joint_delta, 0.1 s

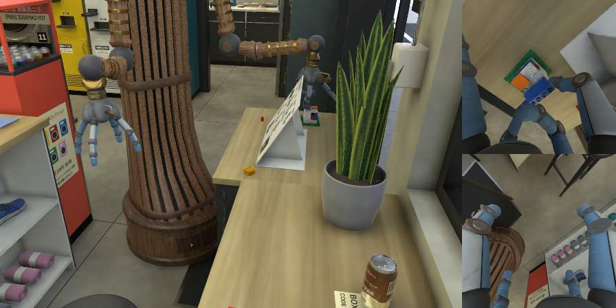R joints 21 -4 16 109 5 -100 99, 444 -500 898, 12 0 -99, -70 -71 -8, 195, tips 0 -110 179, 109 0 179, 0 109 179, -109 0 179. L joints 39 5 -5 95 2 -103 99, 480 506 864, -4 -5 -100, 68 -73 1, 60, tips 0 41 179, 153 0 151, 0 -39 179, 26 0 114. Torso joints 584. Base. Camera 1656 -921 1487, -70 56 -45, 63 78 0

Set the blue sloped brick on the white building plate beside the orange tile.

L500501501496499505501485t500497499i501500500m500505499r500500500 B500500500
